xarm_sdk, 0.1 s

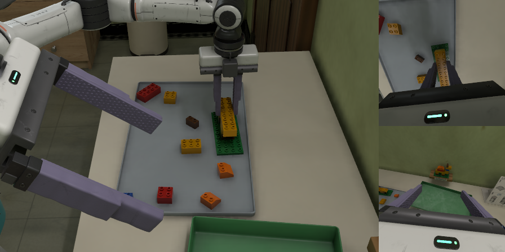R 458 -74 439, 78 14 -61, 17 -98 0, 128. L 514 502 69, 0 0 -100, 99 17 0, 30. Base. Camera 551 -408 774, -11 76 -64, 99 12 -3
right.set_servo_cartesian([458.3, -74.3, 438.9, 179.8, -52.1, 10.2])
right.set_gripper_position(850)
left.set_servo_cartesian([513.6, 501.6, 68.6, -179.9, -0.1, 99.7])
left.set_gripper_position(202)
base.move(0.0, 0.0, 0.0)

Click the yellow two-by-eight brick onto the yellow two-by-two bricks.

right.set_servo_cartesian([458.3, -74.4, 439.3, 179.8, -52.1, 10.2])
left.set_servo_cartesian([513.5, 501.6, 68.5, -180.0, -0.1, 99.8])
left.set_gripper_position(331)
base.move(-0.2, 0.0, 0.0)
